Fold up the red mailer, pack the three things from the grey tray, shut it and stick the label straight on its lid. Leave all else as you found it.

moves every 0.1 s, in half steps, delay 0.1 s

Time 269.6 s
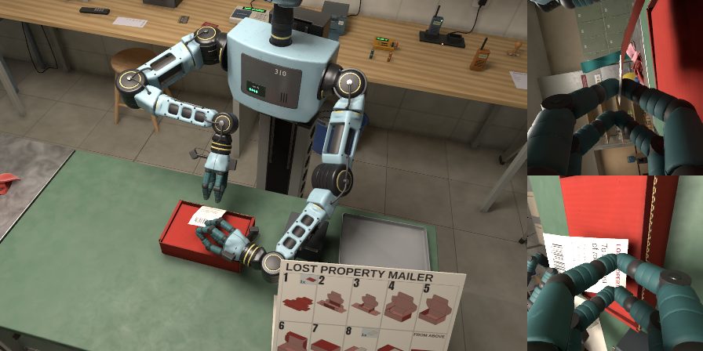C547 R475733441484578439519563575000t518497630i519506631m481504631r481495631e414684505 L473730412415500553489598482000t518509629i519498629m481495631r481505631e561711444

R496532463 L502504506
R496534473 L502502506
R496534483 L503500508
R496532488 L504500509
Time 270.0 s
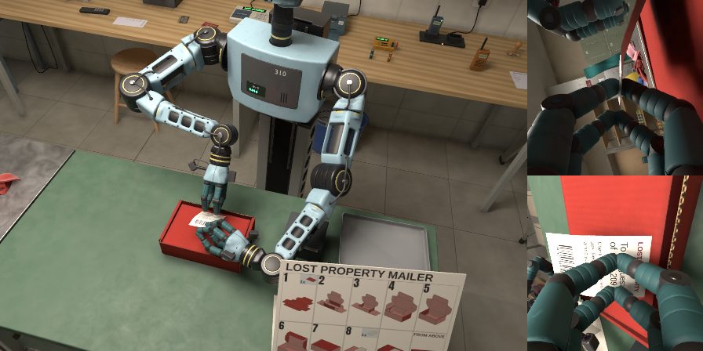C547 R475737434484578439520563575000t518497630i519506631m481504631r481495631e416685503 L473731412415501553484595473000t518509629i519498629m481495631r481505631e561711445

R496528491 L504498509
R499522491 L503498510
R499518496
R500514497
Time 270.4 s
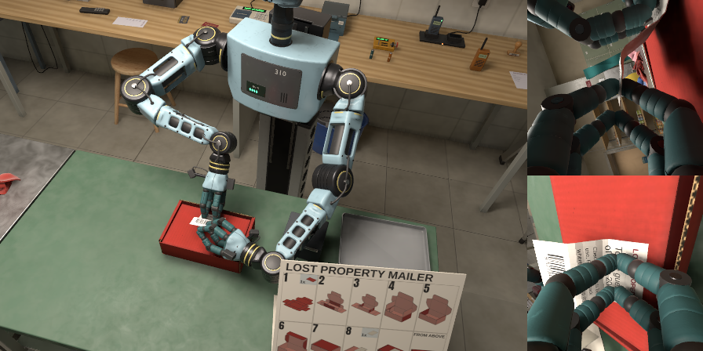C547 R474742432484578439519563575000t518497630i519506631m481504631r481495631e417687503 L473731413415501553485595473000t518509629i519498629m481495631r481505631e562712445

L502498503
hold
hold
hold
